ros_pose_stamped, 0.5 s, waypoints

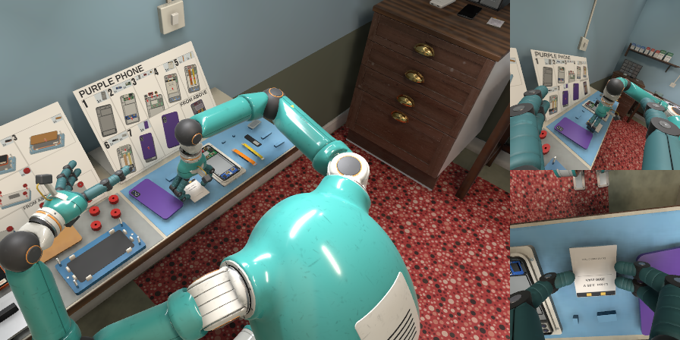R 459 9 12, 2 -2 -100, 5 100 -2, 51, tips 0 -35 132, 12 32 132, -12 33 134. L 447 269 290, 42 -91 -7, -85 -42 31, 126, tips 0 75 145, 12 -74 147, -12 -74 147. Base. Camera -226 504 967, 47 -52 -72, -71 -70 4
right_pose: {position: {x: 0.4589, y: 0.0089, z: 0.0117}, orientation: {x: 0.023, y: 1.000, z: -0.010, w: 0.009}}
right_gripper: {position: 0.0505}
right_thumb: {thumb_x: 0.0000, thumb_y: -0.0347, thumb_z: 0.1320}
right_index: {index_x: 0.0115, index_y: 0.0324, index_z: 0.1323}
right_middle: {middle_x: -0.0115, middle_y: 0.0335, middle_z: 0.1336}
left_pose: {position: {x: 0.4474, y: 0.2686, z: 0.2900}, orientation: {x: 0.670, y: -0.292, z: 0.510, w: 0.454}}
left_gripper: {position: 0.1261}
left_thumb: {thumb_x: 0.0000, thumb_y: 0.0752, thumb_z: 0.1454}
left_index: {index_x: 0.0115, index_y: -0.0741, index_z: 0.1465}
left_middle: {middle_x: -0.0115, middle_y: -0.0741, middle_z: 0.1465}
base: {forward: 0.0000, left: 0.0000, turn_left: 0.000}

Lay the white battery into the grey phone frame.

right_pose: {position: {x: 0.4590, y: 0.0091, z: 0.0106}, orientation: {x: 0.023, y: 1.000, z: -0.010, w: 0.009}}
right_gripper: {position: 0.0341}
right_thumb: {thumb_x: 0.0000, thumb_y: -0.0308, thumb_z: 0.1308}
right_index: {index_x: 0.0115, index_y: 0.0303, index_z: 0.1323}
right_middle: {middle_x: -0.0115, middle_y: 0.0305, middle_z: 0.1326}
left_pose: {position: {x: 0.4479, y: 0.2689, z: 0.2899}, orientation: {x: 0.670, y: -0.292, z: 0.510, w: 0.454}}
base: {forward: -0.0001, left: 0.0001, turn_left: 0.000}
